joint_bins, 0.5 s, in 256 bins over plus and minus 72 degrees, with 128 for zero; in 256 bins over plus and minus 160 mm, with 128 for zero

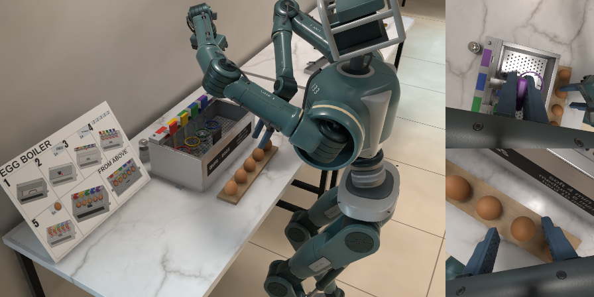R joints 113 22 -120 140 -119 57 90, 308 -29 95, 32 25 -92, 61 -80 -1, 55. L joints 113 4 -92 61 124 -83 -39, 494 -92 320, -5 -38 -92, -99 13 0, 9. Torso joints 374. Base. Camera -84 1220 1005, 31 -75 -59, -92 -38 -1

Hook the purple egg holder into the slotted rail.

128 128 128 128 128 128 128 129 113 120 120 126 120 143 126 1 128 128 128 128
